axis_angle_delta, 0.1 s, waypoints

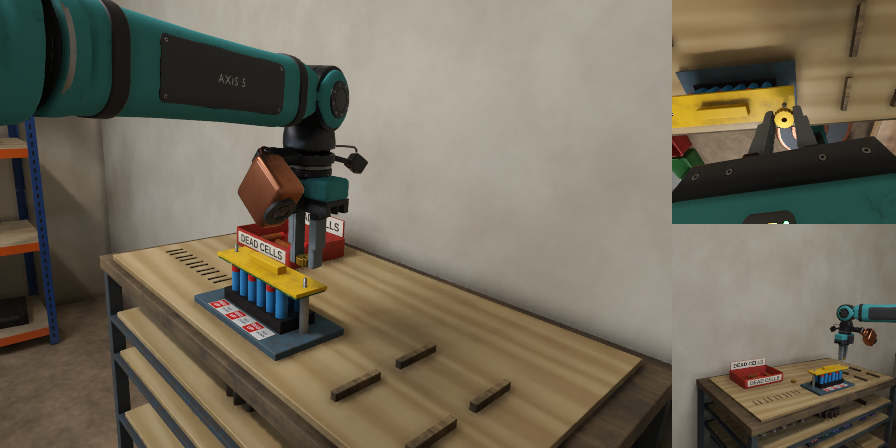R 482 -147 146, 0 0 -100, -50 -86 0, 25. Base. Camera -169 -297 377, 95 16 -26, 18 -98 5

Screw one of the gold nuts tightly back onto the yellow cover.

position: 0.0 0.0 -1.0; rotation: 0.04 -0.19 -0.98 0.5; gripper: 1.4
base: 0.0 0.0 0.0
